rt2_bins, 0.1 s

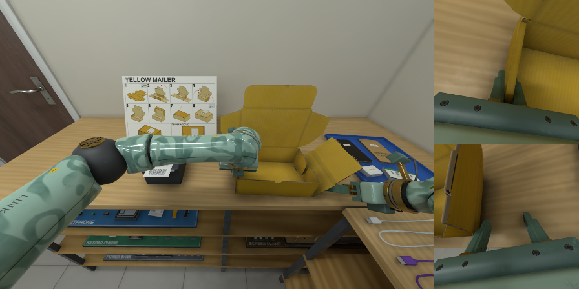R 483 -375 33, 66 23 -72, 12 -97 -20, 60. L 569 -68 25, 48 -5 -87, -8 -100 1, 9. Base. Head 0 37. Camera 209 -1 411, 80 0 -60, 0 -100 0

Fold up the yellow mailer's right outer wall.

0 129 132 129 135 129 134 116 128 128 128 128 128 128 255 128 128 128 128 128
